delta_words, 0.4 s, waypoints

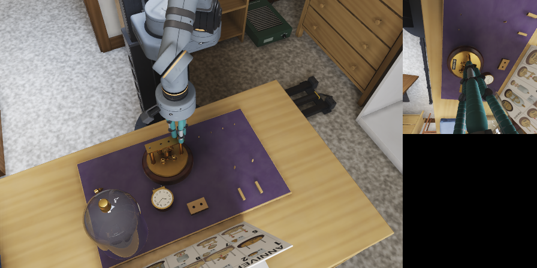R -61 831 535, 0 100 0, 98 0 -21, 16. Base. Camera 975, 0 84 54, 100 0 0

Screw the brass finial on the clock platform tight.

R right 0 open 15
